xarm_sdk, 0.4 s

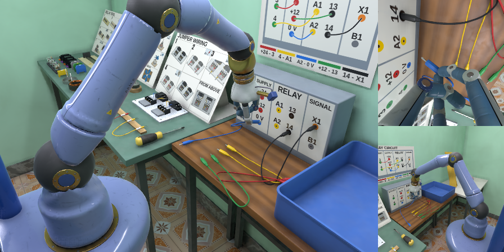R 617 5 122, 22 -2 -97, -90 37 -21, 12, tips 0 28 101, 7 -1 142, -7 -1 142. Base. Camera -34 -523 582, 53 68 -50, 78 -62 -2
arm.set_servo_cartesian([616.5, 4.7, 122.2, -167.6, 3.8, -111.6])
arm.set_gripper_position(74)
arm.move_thumb(0.0, 28.0, 100.5)
arm.move_index(7.0, -1.0, 141.7)
arm.move_middle(-7.5, -1.3, 141.9)
base.move(0.0, 0.0, 0.0)

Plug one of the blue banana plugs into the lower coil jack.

arm.set_servo_cartesian([654.3, -21.8, 96.4, -157.7, 0.0, -94.4])
arm.set_gripper_position(83)
arm.move_thumb(0.0, 28.1, 100.4)
arm.move_index(-8.7, -3.1, 132.3)
arm.move_middle(8.4, -2.2, 133.0)
